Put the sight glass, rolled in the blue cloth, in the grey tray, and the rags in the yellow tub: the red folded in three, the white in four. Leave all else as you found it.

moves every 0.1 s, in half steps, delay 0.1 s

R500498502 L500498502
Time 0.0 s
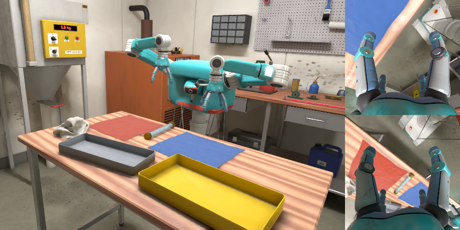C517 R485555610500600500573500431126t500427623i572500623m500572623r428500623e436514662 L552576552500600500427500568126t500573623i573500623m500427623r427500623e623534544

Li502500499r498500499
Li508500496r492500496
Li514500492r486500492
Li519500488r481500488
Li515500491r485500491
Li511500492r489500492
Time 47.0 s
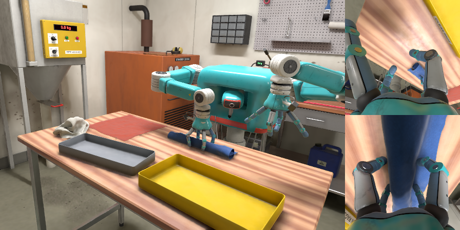C517 R535610510500600500599500513077t500453623i543500623m500543623r458500623e486549563 L586568448500600501436500423042t500528623i596500608m500472623r404500609e655533461

Rt500502500i495500500m500495500r505500500
Rt500505500i495500500m500495500r505500500
Ri495500500m500495500
Rt500505500i495500500m500495500r505500500
Rt500505500i495500500m500495500r505500500
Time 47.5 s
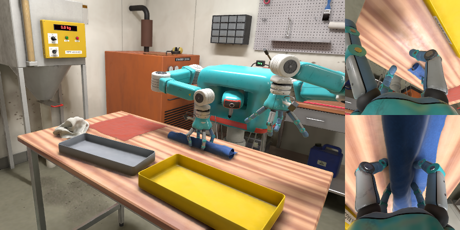C517 R535610510500600500599500513068t500455623i538500623m500537623r463500623e486549563 L586568448500600501436500423042t500528623i596500608m500472623r404500609e655533461

Rt500505500i495500500m500495500
Rt500505500i495500500m500495500r505500500
Rt500505500i495500500m500495500r505500500
Rt500505500i495500500m500495500r505500500
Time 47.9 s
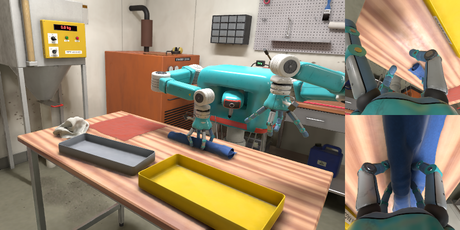C517 R535610510500600500599500513056t500462623i532500623m500531623r467500623e486549563 L586568448500600501436500423042t500528623i596500608m500472623r404500609e655533461

Rt500506500i495500500m500495500r505500500
Rt500506500i494500500m500494500r506500500
Rt500506500i494500500
Rt500506499i493500499m500493499r507500499
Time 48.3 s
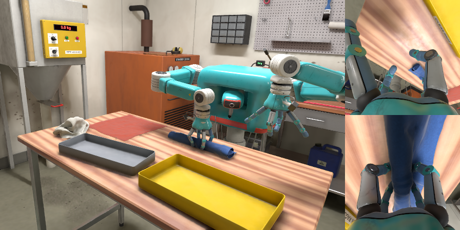C517 R535610510500600500599500513047t500467624i528500624m500528624r469500624e486549563 L586568448500600501436500423042t500528623i596500608m500472623r404500609e655533461

Rt500507499i493500499m500492499r508500499
Rt500504499i494500498m500494498r506500498
Rt500512496i483500493m500483493r518500493
R500496502t500520492i472500486m500472486r528500487
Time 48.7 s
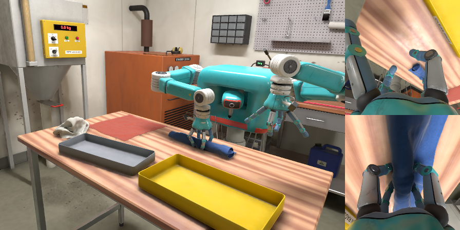C517 R535610510500600500599500513045t500469624i527500625m500527625r470500625e486549563 L586568448500600501436500423042t500528623i596500608m500472623r404500609e655533461

Ri473500487m500474487
Rt500513495i480500491m500481492r519500492
Rt500513495i480500491m500483492r518500492
Rm500482492
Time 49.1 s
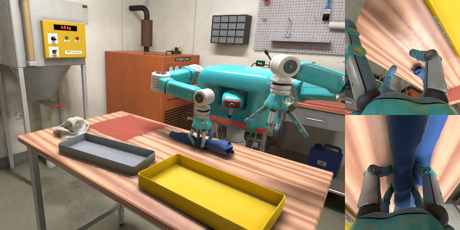C517 R534610510500600500599500513032t500474622i522500622m500520621r478500622e486549563 L586568448500600501436500423042t500528623i596500608m500472623r404500609e655533461

Rt500514495i479500490m500481491r519500492
Rr519500491
Rt500515494i478500489m500481490r520500491
Ri477500489m500480490
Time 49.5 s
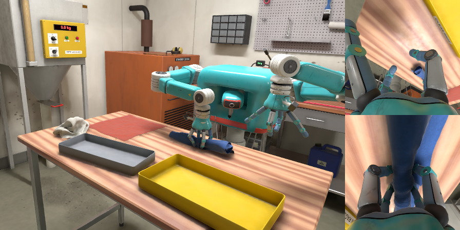C517 R534610510500600500599500513032t500474622i522500622m500520622r478500622e486549563 L586568448500600501436500423042t500528623i596500608m500472623r404500609e655533461

Ri477500488m500479489r521500490
R502494500t500516494i476500488
Rt500516493r522500489
Rt500517493i475500487m500478488
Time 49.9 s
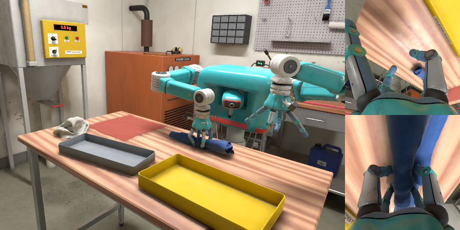C517 R534610510500600500599500513031t500474622i521500622m500519621r478500621e486549563 L586568448500600501436500423042t500528623i596500608m500472623r404500609e655533461

Rr523500489
Ri474500486m500477487r523500488
R500486502t500518492i473500486r524500488
R500470502i473500485m500476486r524500487
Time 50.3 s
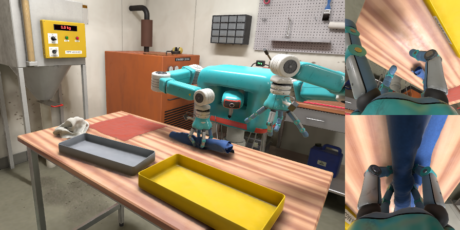C517 R535609510500600500599500513031t500475622i521500622m500519621r479500621e486549563 L586568448500600501436500423042t500528623i596500608m500472623r404500609e655533461

R498450498m500476486r525500487
R494436491t500519492i472500485
R489426486m500476486
R484422483
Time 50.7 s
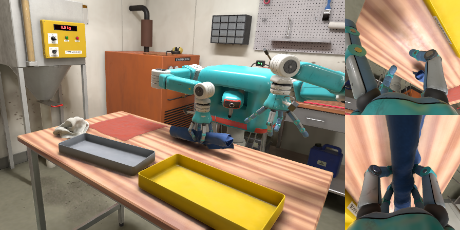C517 R534601509500600500599500513030t500475622i521500622m500518621r479500621e486545563 L586568448500600501436500423042t500528623i596500608m500472623r404500609e655533461

R473422487498500500500
R455426499496500503500i472500484
R437440513495500505500e466464533
R422456526493500506500e451472549
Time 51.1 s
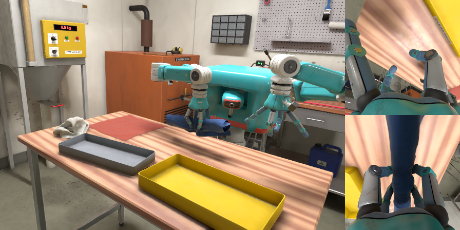C517 R527585506499600499599501513030t500475622i521500622m500518621r479500621e485537565 L586568448500600501436500423042t500528623i596500608m500472623r404500609e655533461

R415468536493500506500e443482561
R412472540493500506500e444490565
R412474540493500506500e448488568
R414474540493500506500
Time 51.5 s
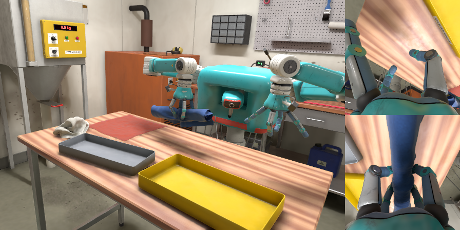C517 R509578513495600494599505512030t500475622i521500622m500518621r479500621e473532577 L586568448500600501436500423042t500528623i596500608m500472623r404500609e655533461

R426476536493500507500
R442480528495500505500
R465486517496500503500m500476486
R485492507
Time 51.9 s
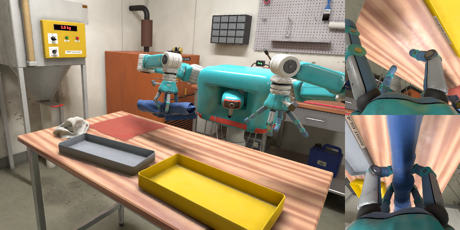C517 R493574520492599489599510512029t500475622i521500622m500518621r479500621e465530590 L586568448500600501436500423042t500528623i596500608m500472623r404500609e655534461

R498494502
hold
hold
hold
B501500500
